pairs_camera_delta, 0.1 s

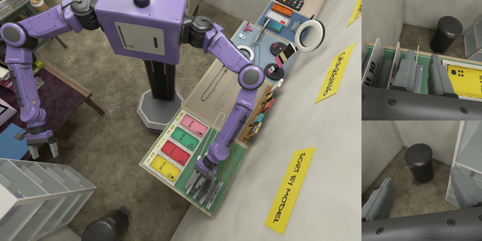R -682 174 822, 6 96 26, -99 8 -7, 85. L 69 307 802, -49 82 30, -83 -54 13, 24. Base. Camera 978, 5 -32 -95

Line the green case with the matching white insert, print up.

R: position x=+0 y=+0 z=+0 | L: position x=+1 y=+5 z=+5 rotation rx=-0.3 ry=+0.4 rz=-0.2 | base forward=+0 left=+0 turn_left=+0.0
